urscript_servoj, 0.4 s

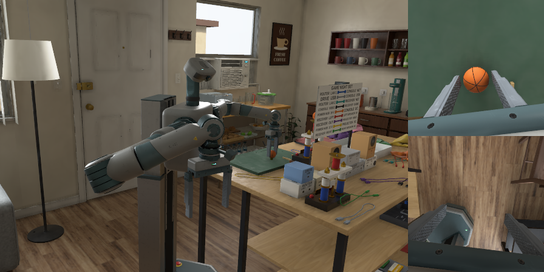R joints 109 104 -82 130 104 -113 68, 285 -543 234, 0 -1 -100, -63 -78 0, 128. L joints 102 97 -108 93 -92 84 -33, 380 727 59, 0 0 -100, 47 88 0, 68. Torso joints 655. Base. Camera 535 -1494 712, -26 93 -24, 96 28 3
servoj([1.9048, 1.8145, -1.4233, 2.2737, 1.8213, -1.9793, 1.1847]) # right
rq_move(0) # right
servoj([1.7739, 1.6985, -1.8812, 1.6147, -1.6020, 1.4657, -0.5725]) # left
rq_move(119) # left
set_torso([0.655])
set_base([0.000, 0.000, 0.0000])

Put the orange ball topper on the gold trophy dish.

servoj([1.7546, 1.6961, -1.8995, 1.6120, -1.6002, 1.4244, -0.5730]) # left
set_base([0.000, 0.000, 0.0003])
